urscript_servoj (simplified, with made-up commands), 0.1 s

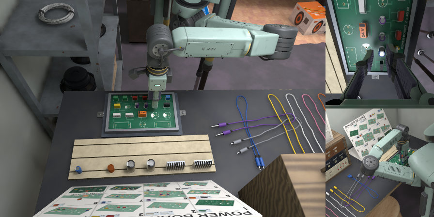R joints -59 107 72 130 65 91 2, 561 -64 67, 1 -1 -100, -97 -24 -1, 25. Torso joints 567. Base. Camera 1051 11 694, -59 -5 -81, -18 98 6
servoj([-1.0314, 1.8745, 1.2526, 2.2665, 1.1429, 1.5946, 0.0319])
rq_move(201)
set_torso([0.567])
set_base([0.000, 0.000, 0.0000])

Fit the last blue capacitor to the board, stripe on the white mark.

servoj([-0.9126, 1.8986, 1.3008, 2.1214, 1.1572, 1.6055, 0.0604])
set_base([0.000, 0.000, -0.0001])
